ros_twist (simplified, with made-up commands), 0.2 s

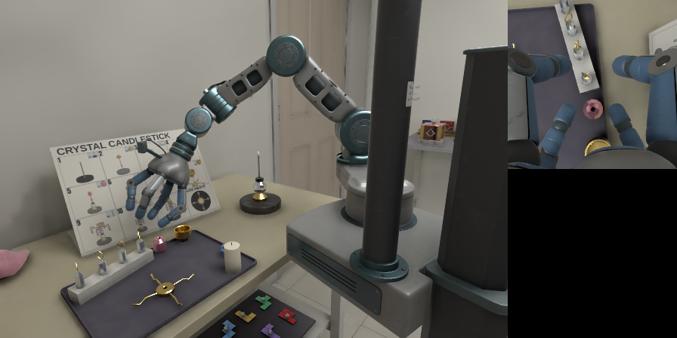R 407 419 121, -9 63 -77, 78 -43 -45, 68, tips 0 -44 157, 43 0 157, 0 43 157, -44 0 157. Base. Camera -323 558 421, 82 -51 -28, -54 -84 -4

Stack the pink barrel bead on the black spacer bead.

twist: {linear: {x: 0.003, y: -0.003, z: -0.090}, angular: {x: 0.00, y: 0.00, z: 0.00}}
gripper: {position: 0.068}
thumb: {thumb_x: 0.000, thumb_y: 0.000, thumb_z: 0.000}
index: {index_x: 0.000, index_y: 0.000, index_z: 0.000}
middle: {middle_x: 0.000, middle_y: 0.000, middle_z: 0.000}
ring: {ring_x: 0.000, ring_y: 0.000, ring_z: 0.000}
cmd_vel: {linear: {x: 0.000, y: 0.000}, angular: {z: 0.00}}
